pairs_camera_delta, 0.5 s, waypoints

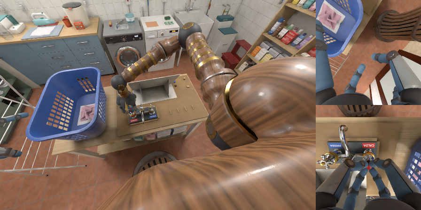R -206 28 798, 0 52 85, -85 -45 27, 12, tips 0 -15 178, 17 0 178, 0 17 178, -15 0 178. L -528 175 370, 14 47 87, 99 -13 -9, 33, tips 0 27 179, 146 0 158, 0 -27 179, -146 0 157. Base. Head -28 58. Camera 1660, 0 -52 -85

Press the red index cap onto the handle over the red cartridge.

R: position x=+1 y=+7 z=+10 grip=-12 thumb thumb_x=+0 thumb_y=+18 thumb_z=-11 index index_x=-27 index_y=+1 index_z=-18 middle middle_x=-1 middle_y=-26 middle_z=-17 ring ring_x=+28 ring_y=+0 ring_z=-19 | L: position x=+0 y=+0 z=+0 grip=+1 thumb thumb_x=+0 thumb_y=+0 thumb_z=+0 index index_x=+0 index_y=+0 index_z=+0 middle middle_x=+0 middle_y=+0 middle_z=+0 ring ring_x=+0 ring_y=+0 ring_z=+0 | base forward=+0 left=+0 turn_left=+0.0
